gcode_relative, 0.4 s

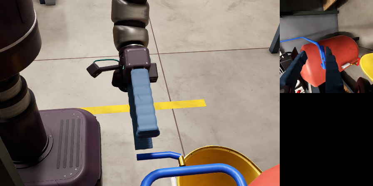R 382 -328 619, 2 -90 -44, -1 44 -90, 80. Camera 322 -684 1126, 10 70 -71, 99 -11 2

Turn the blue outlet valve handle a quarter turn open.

G91 G1 X-0.7 Y47.0 Z24.8 A0.2 B0.4 C-0.1 S89.7
